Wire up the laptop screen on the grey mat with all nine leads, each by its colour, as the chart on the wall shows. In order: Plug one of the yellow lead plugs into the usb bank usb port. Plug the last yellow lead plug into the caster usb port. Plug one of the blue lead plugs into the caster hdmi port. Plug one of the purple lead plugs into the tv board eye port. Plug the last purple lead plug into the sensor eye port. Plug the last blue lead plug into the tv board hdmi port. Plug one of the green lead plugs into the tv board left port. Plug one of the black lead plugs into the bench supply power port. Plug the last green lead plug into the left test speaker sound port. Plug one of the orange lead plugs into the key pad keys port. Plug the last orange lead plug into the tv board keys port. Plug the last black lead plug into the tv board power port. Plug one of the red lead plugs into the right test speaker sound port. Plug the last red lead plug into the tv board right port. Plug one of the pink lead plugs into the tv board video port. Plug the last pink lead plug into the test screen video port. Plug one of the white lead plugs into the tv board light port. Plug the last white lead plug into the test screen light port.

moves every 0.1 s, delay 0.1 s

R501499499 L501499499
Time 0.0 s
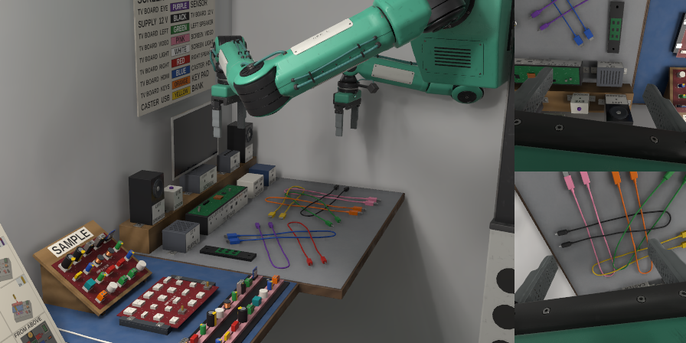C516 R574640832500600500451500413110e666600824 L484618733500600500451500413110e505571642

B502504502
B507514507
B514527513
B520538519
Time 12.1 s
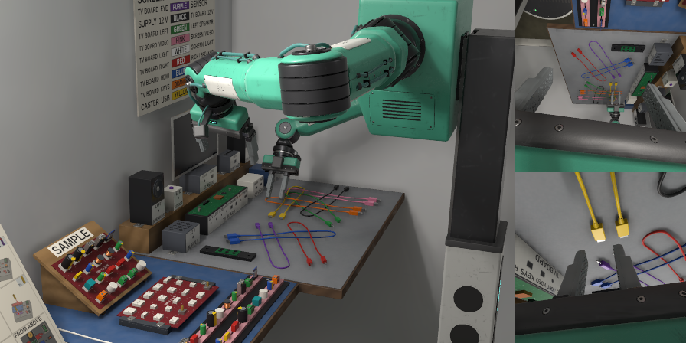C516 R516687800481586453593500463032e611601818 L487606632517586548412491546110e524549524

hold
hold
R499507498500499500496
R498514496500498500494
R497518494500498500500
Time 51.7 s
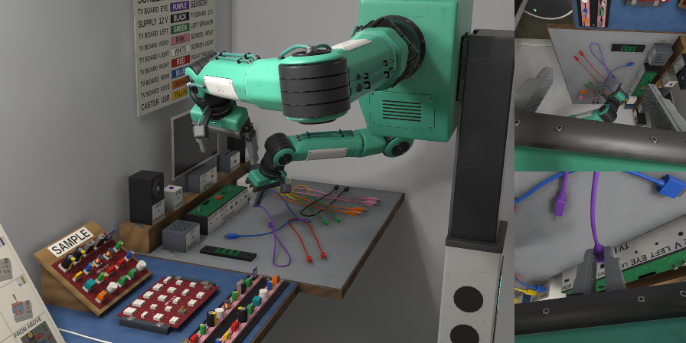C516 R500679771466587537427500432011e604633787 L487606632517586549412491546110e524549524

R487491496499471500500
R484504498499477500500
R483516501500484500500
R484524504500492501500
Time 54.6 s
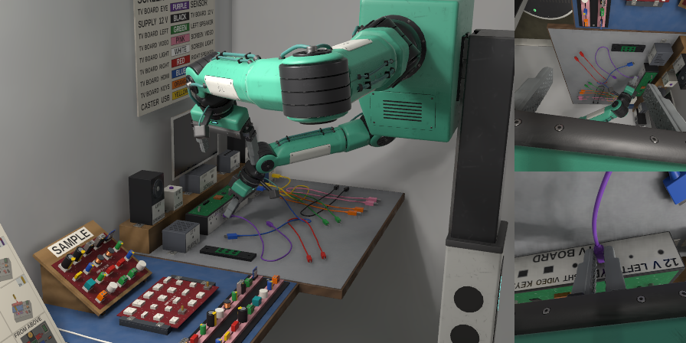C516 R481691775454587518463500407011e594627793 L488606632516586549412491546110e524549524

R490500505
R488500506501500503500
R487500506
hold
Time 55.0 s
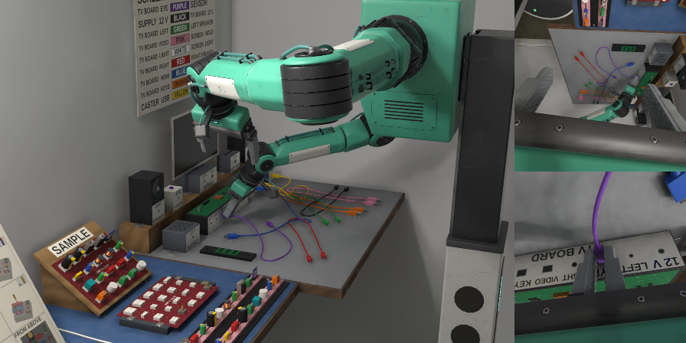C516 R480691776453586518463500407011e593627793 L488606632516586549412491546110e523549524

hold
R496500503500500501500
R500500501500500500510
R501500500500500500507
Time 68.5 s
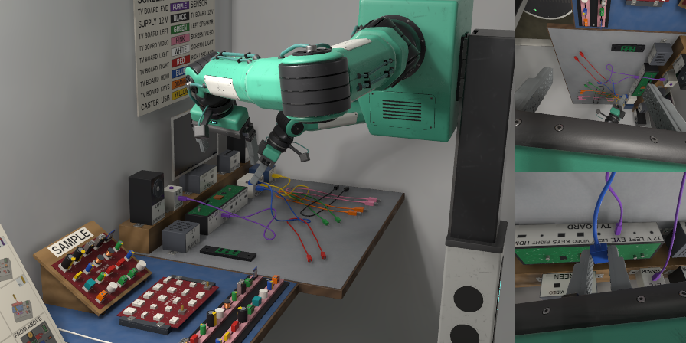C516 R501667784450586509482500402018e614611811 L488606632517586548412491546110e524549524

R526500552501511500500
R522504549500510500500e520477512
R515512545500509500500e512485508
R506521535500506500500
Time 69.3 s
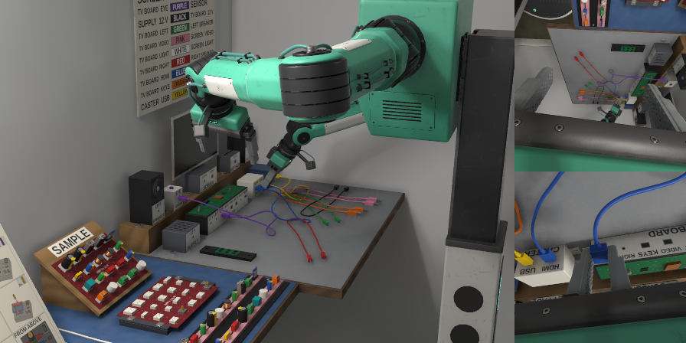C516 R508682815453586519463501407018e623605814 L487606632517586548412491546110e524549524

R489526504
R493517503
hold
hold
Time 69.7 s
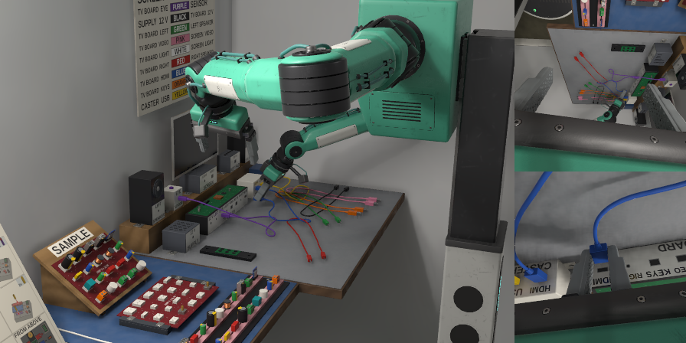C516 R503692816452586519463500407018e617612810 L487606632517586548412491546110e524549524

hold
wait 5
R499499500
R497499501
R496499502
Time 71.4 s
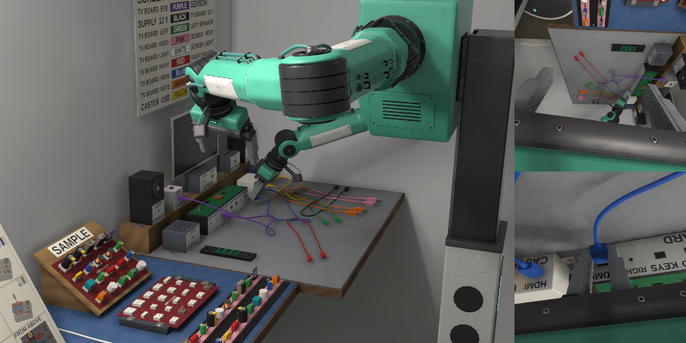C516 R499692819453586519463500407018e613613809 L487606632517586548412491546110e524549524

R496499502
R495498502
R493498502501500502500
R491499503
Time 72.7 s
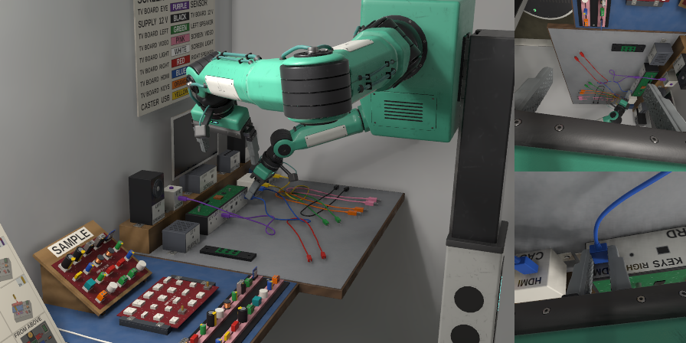C516 R496692820453586520462501407018e609614809 L488606632516586549412491546110e523549524

R500499499500500500507
R502498499
R508488497
R512476496
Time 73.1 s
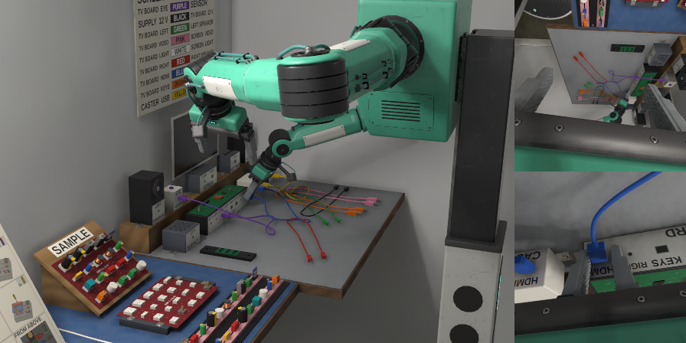C516 R495692820454586519462501407025e609614809 L487606632517586548412491546110e524549524

R516464494
R520457493500499500500e520473518
R524459488500490500500
R526467485499480500500
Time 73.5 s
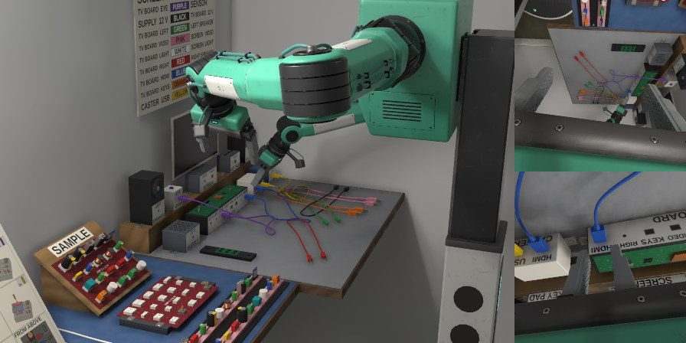C516 R502678817453586520463501407025e618606814 L488606632517586548412491546110e524549524

R526483483499473500500
R524495483500469500500
R523501484500468500500
R522503484499467500500
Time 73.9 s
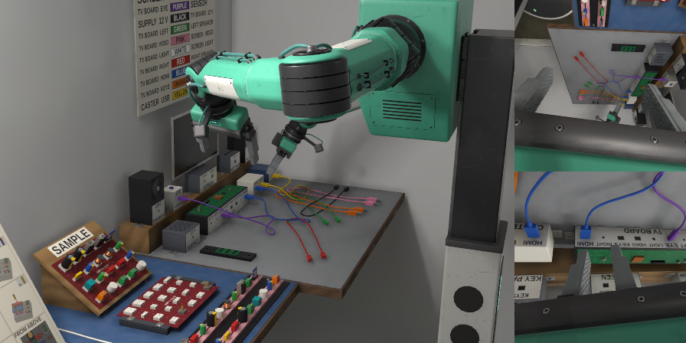C516 R513669810450586501499501400025e627590822 L488606632517586548412491546110e524549524

R522505484499467500500
R522505485500467500500
R523505484500467500500
R524504484500467500500
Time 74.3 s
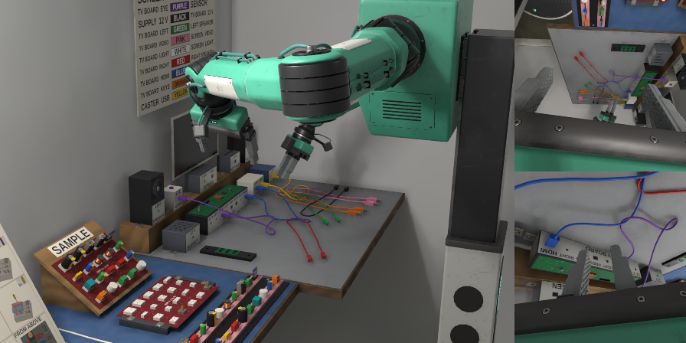C516 R522671803456587477547500412025e630582825 L487606632517586548412491546110e524549524

R524505484500467500500
R524505485500467500500
R525505485500466500500
R525504486500467500500
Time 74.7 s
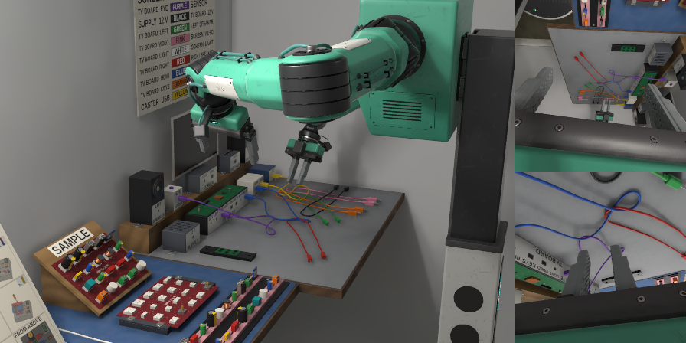C516 R532674796472586458584500445025e630582825 L488606632517586548412491546110e524549524

R525504486500467500500
R525504487500467500500
R525505487500467500500
R525506487500467499500
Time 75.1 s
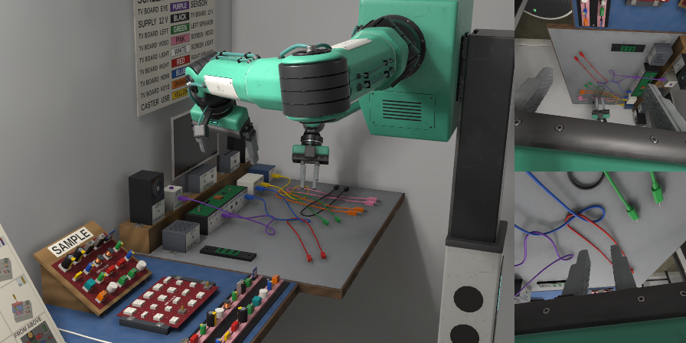C516 R543676790496586450600501492025e628584824 L487606632517586548412491546110e524549524

R525510487501468499500
R523515488500472500500
R517520490500483500500
R509521492
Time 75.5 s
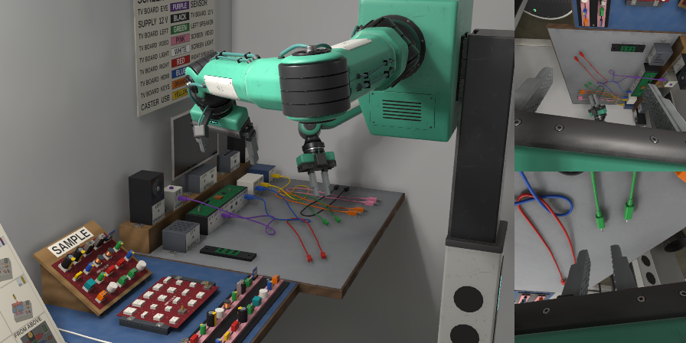C516 R553681785519587454592500539025e624589823 L487606632517586548412491546110e524549524

R504513496
R501504499500500500500
hold
hold
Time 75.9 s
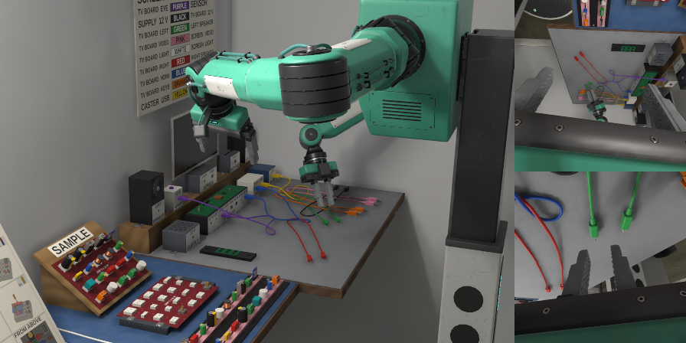C516 R555687783522587455590500543025e623593821 L488606632517586548412491546110e524549524

R499506498500504501500
R499514497500508501500
R499519497500508500500
R499520497501507500500
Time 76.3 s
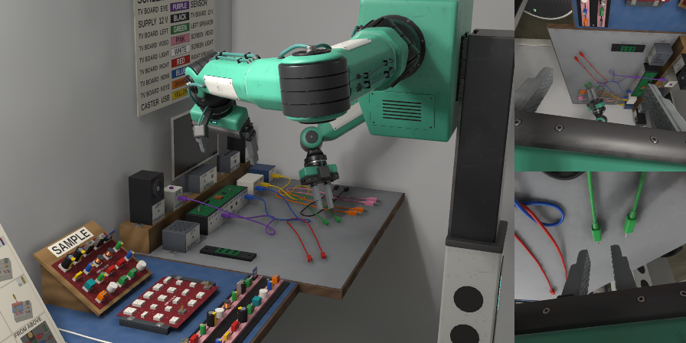C516 R555690782519587454592500538025e623594821 L487606632517586548412491546110e524549524

R500517497
R502513498e496505498
R502507498
hold
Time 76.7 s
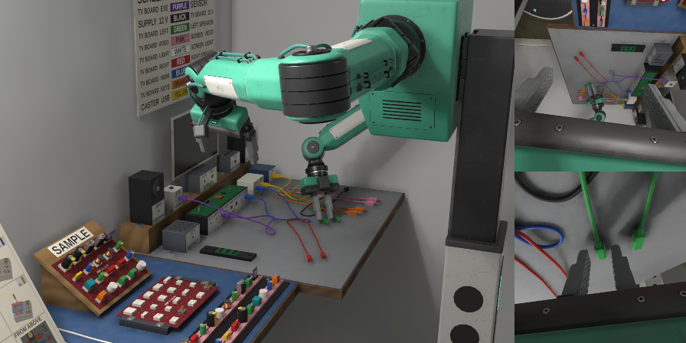C516 R554697781516587453595500532025e622598819 L487606632517586548412491546110e524549524

hold
R500499500500500500474
hold
hold
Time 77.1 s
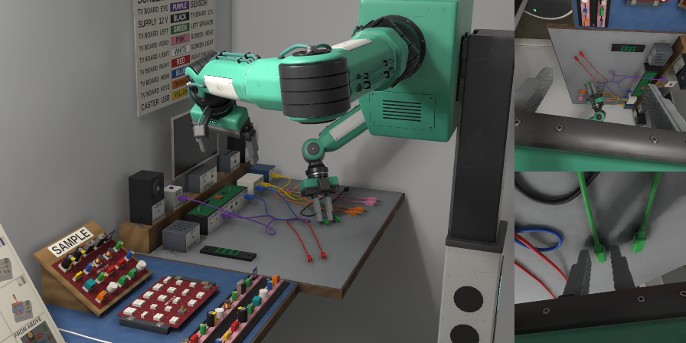C516 R554698781516587453595500532013e622598819 L487606632517586548412491546110e524549524

hold
R501497500
R500488498500501500500
R498478493500503500500
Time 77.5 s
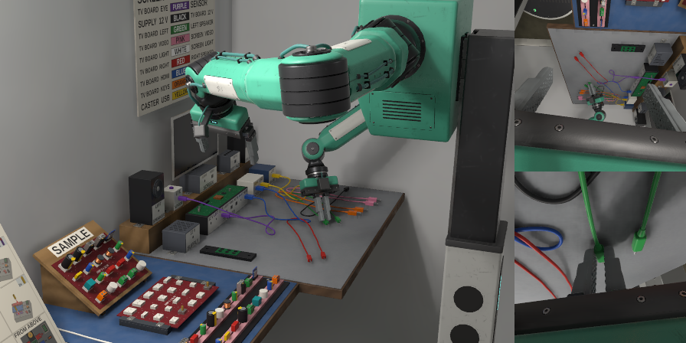C516 R554697781516587453595500532011e622598819 L487606632517586548412491546110e524549524

R492475476499509500500
R486477458499515500500
R482479448499519500500
R481480446499520500500
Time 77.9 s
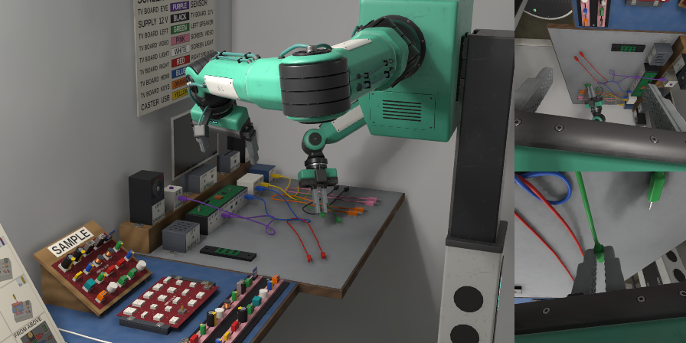C516 R549687768508587451599500516011e624595820 L488606632517586548412491546110e524549524

R481480447499520500500
R481480447499520500500
R481480447499520500500
R481480447499520500500
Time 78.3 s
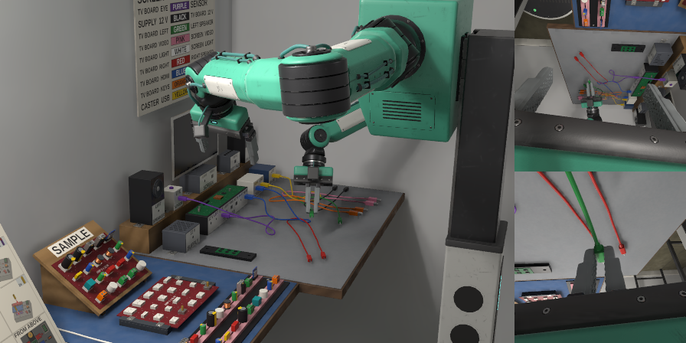C516 R540678745493586450599500486011e622601817 L487606632517586548412491546110e524549524

R482480447499521500500
R482481448500521500500
R482481448500520500500
R481480448499520500500
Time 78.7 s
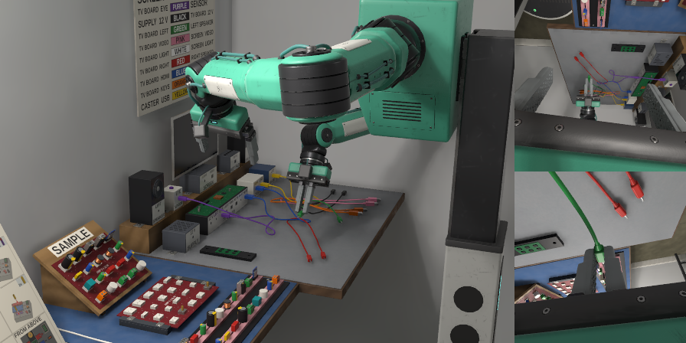C516 R531670723478586454590500456011e617614808 L487606632517586548412491546110e524549524

R481480448499520501500
R482480449500520501500
R482481450500520500500
R482481449500520500500
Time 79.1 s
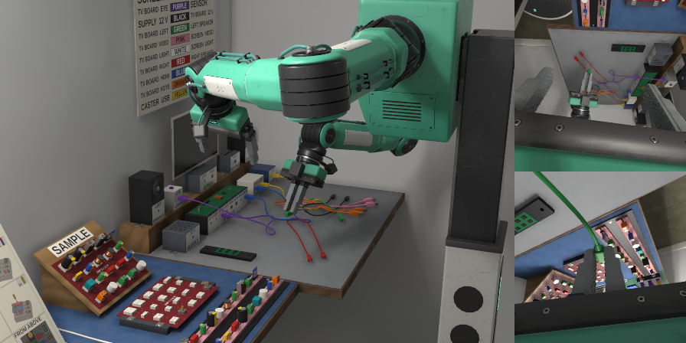C516 R522661700464586463572500431011e608632788 L487606632517586548412491546110e524549524

R482480450500520501500
R482480450500520501500
R483480451500520501500
R485481454500519501500
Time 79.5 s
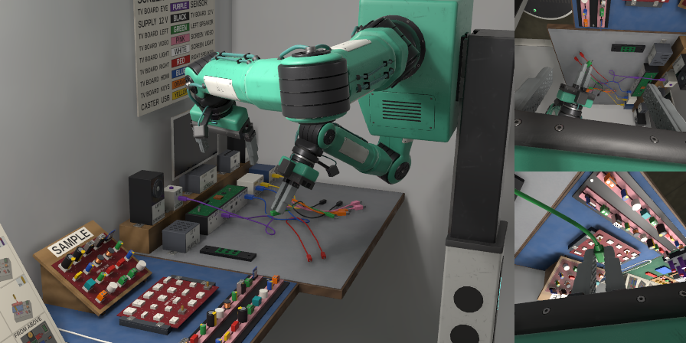C516 R513653679454585475548500412011e597645759 L487606632517586548412491546110e524549524

R489485463500515501500
R492489474500510500500
R497494486
R500498496499501500500
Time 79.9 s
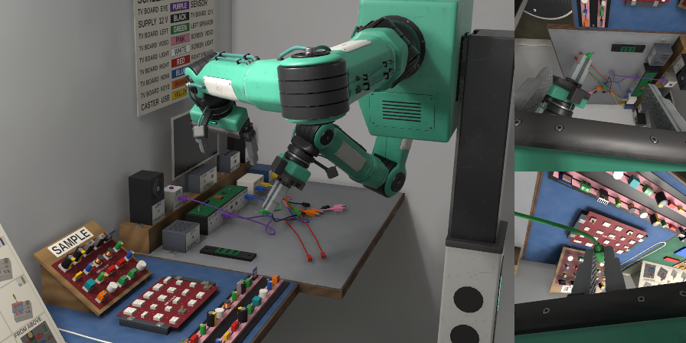C516 R508647664450585485529501404011e589647734 L487606632517586548412491546110e523549524

hold
hold
hold
hold
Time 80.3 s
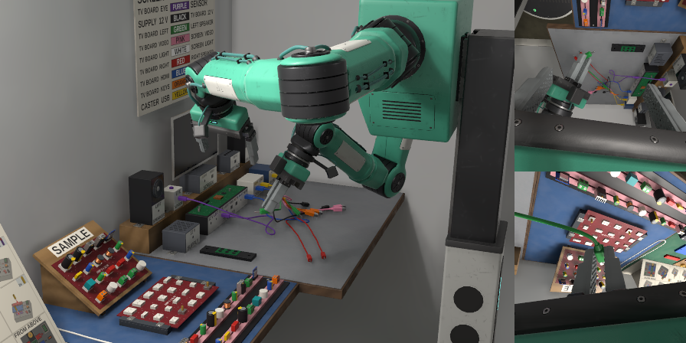C516 R508647664449585485528500404011e589647733 L487606632517586548412491546110e523549524

hold
hold
hold
hold
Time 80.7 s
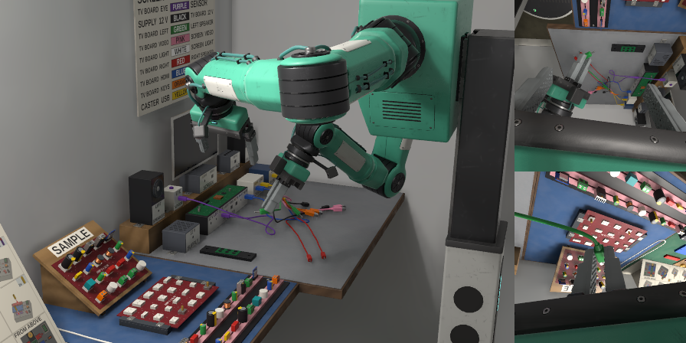C516 R508647664449585485528500404011e589647733 L487606632517586548412491546110e524549524

Re491498510
Re478494522
Re470490528
R501501501e468488528
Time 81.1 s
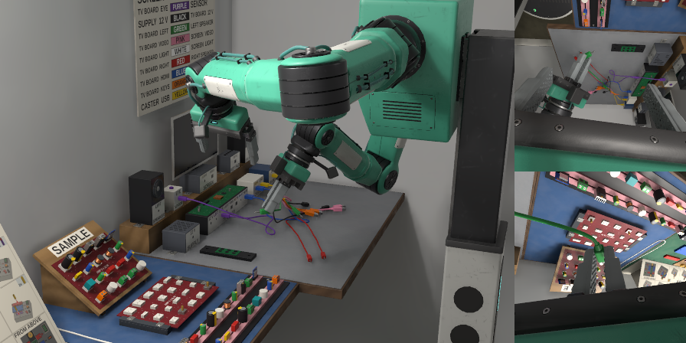C516 R508647664449585485529500404011e584646737 L487606632516586549412491546110e523549524

Re468486526
R502500501e468484523
Re468482522
R501499501500500500500e467480520
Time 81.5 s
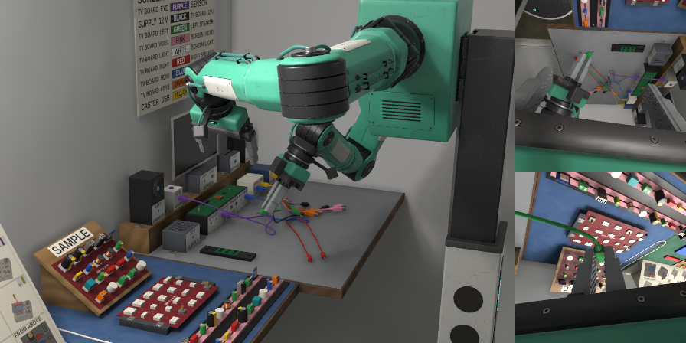C516 R508647664449585485529500404011e571640749 L487606632517586548412491546110e524549524

R501499500e472482514
R501500498e483489505
R501499495e491495498
R501499494e493497496
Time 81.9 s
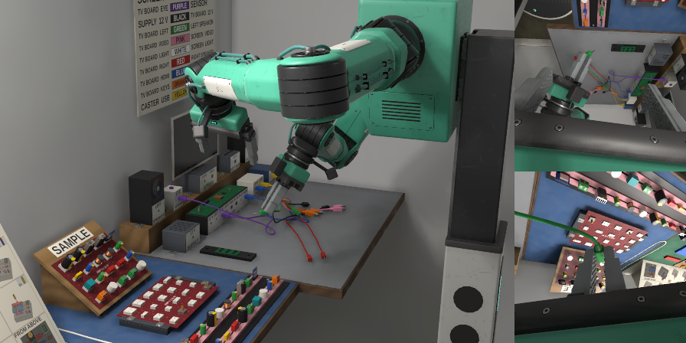C516 R507648663449585485529501404011e560633756 L487606632517586548412491546110e524549524

R501499494e494497495
R500499494
R500498494
R501498494
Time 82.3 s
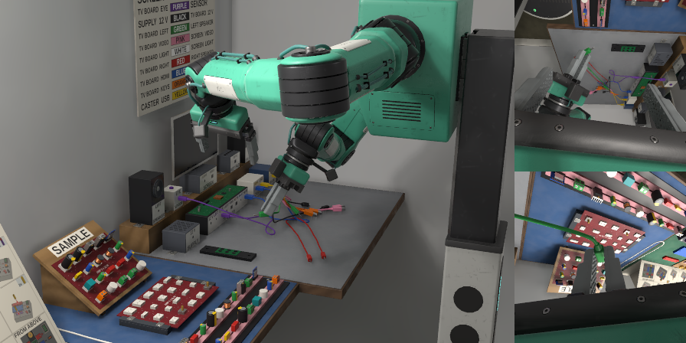C516 R507648661449585485529501404011e557632754 L487606632517586548412491546110e524549524

R501498493
R501499493
R501499493
R501498493
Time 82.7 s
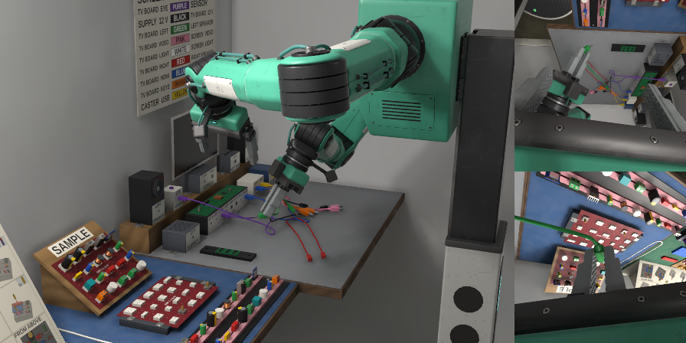C516 R507648659449585485529501404011e557632752 L487606632517586548412491546110e524549524

R501498493
R501498492
R501498492
R501499492
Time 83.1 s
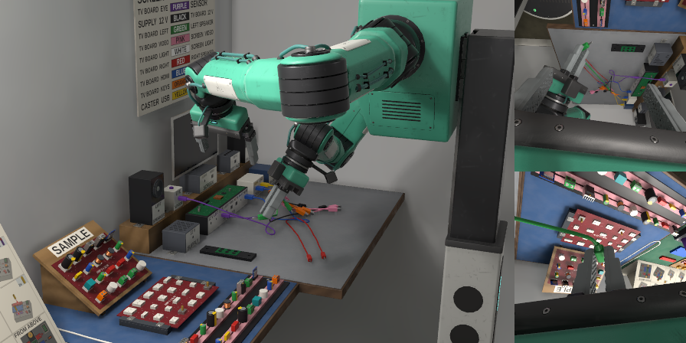C516 R507648656449585485529501404011e556632749 L487606632517586548412491546110e524549524

R501499493
R501498493
R500498493
R500498492
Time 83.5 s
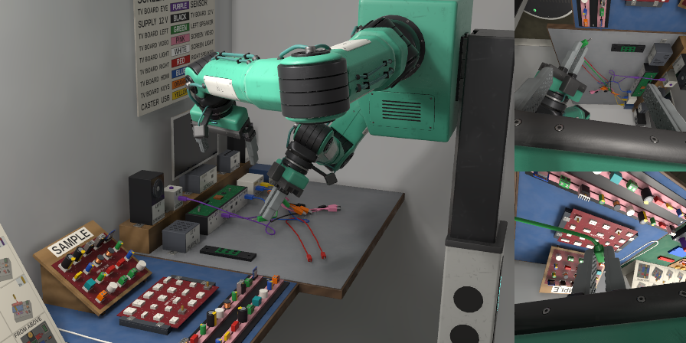C516 R506648654449585485529501404011e556632747 L487606632517586548412491546110e524549524

R501498492
R501498493
R501498492
R501498492
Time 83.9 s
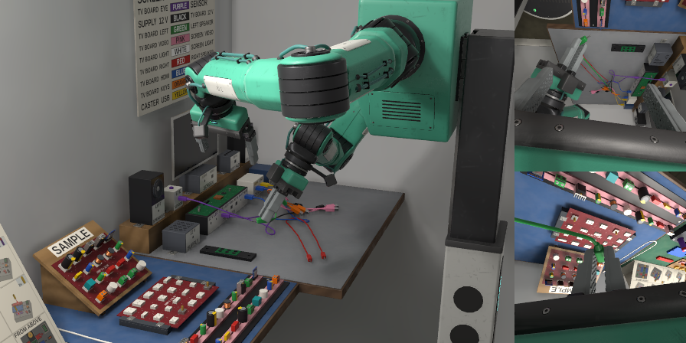C516 R506648651449585486529501404011e555632745 L487606632517586548412491546110e524549524

R501498491
R501497491
R501497491
R501497490
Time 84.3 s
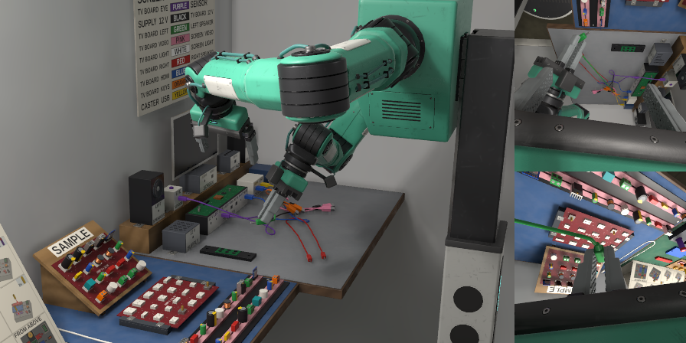C516 R505648649449585486529502404011e554632742 L487606632517586548412491546110e524549524

R501497489
R501497489
R502498501499500500500
hold
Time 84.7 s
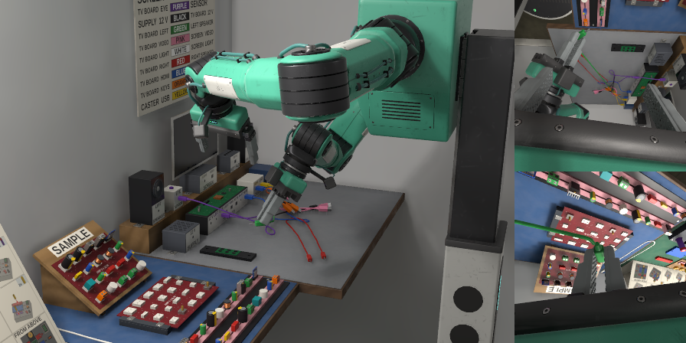C516 R505648648449585487528502404011e554632740 L487606632517586548412491546110e524549524

hold
R502497496
hold
hold
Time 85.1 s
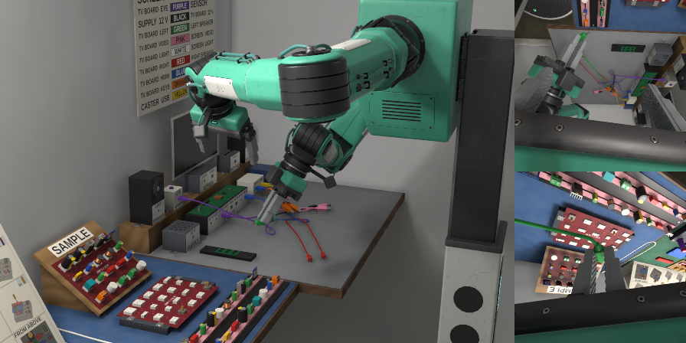C516 R505648649450585487529503404011e554632741 L487606632517586548412491546110e524549524

R502498498498500500500
R502501507497502500500
R501506520497504500500
R500513536498506500500
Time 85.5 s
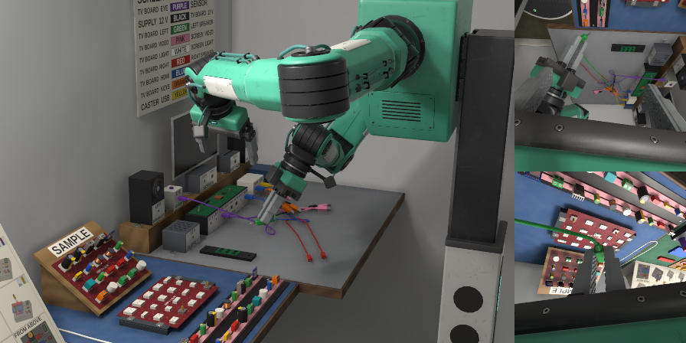C516 R505649652449585486527501404011e555633743 L487606632517586549412491546110e524549524

R499519548500508500500e518503539
R499521554500509500500e520501542
R498521555500509500500e523500541
R498521555500509500500e525498540
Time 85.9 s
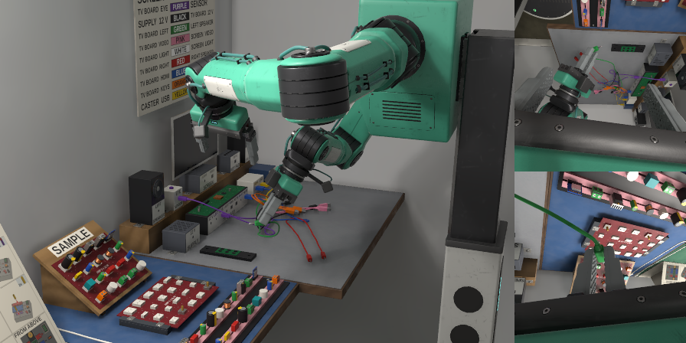C516 R505657672448585491515499401011e564634759 L487606632517586548412491546110e524549524

R499519554500509500500e525496538
R498516555500510500500e524493537
R496514556500510500500e523491535
R495511558500509500500e522489535
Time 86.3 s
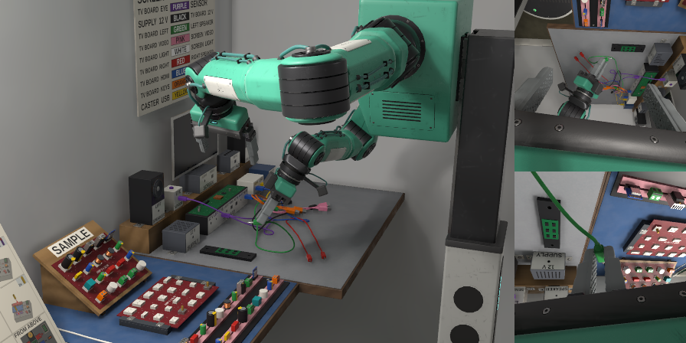C516 R504666696448585499501499400011e575633776 L487606632517586549412491546110e524549524

R494507558500509500500e520487533
R492502557500509500500e517484531
R491499557500509500500e515483529
R491497558500510500500e515482528
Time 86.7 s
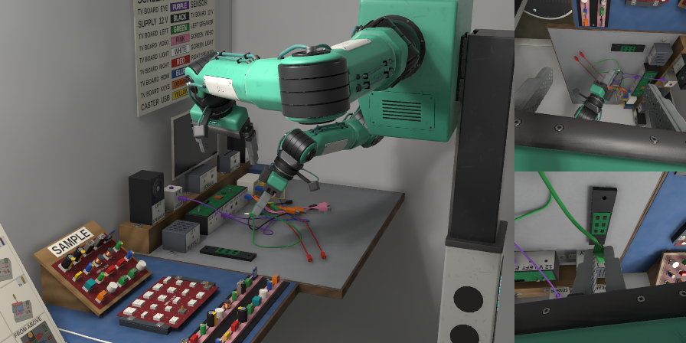C516 R501668721448585506488499401011e585627791 L487606632517586549412491546110e524549524

R491497558500510500500
R491497557500509500500
R490497557499509500500
R489500557499509500500
